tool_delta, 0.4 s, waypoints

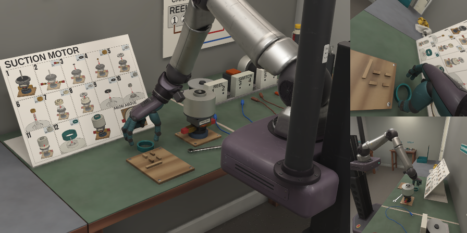R -83 771 1469, 0 100 0, -96 0 -28, 64, tips 15 7 124, 24 86 125, 6 86 125, -10 41 65, -21 39 60. Base. Camera 808, 1 43 90, 100 -2 0

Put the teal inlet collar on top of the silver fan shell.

R501499500500501486499t500500500i500500500m500500500r500500500l500500500 B500500500
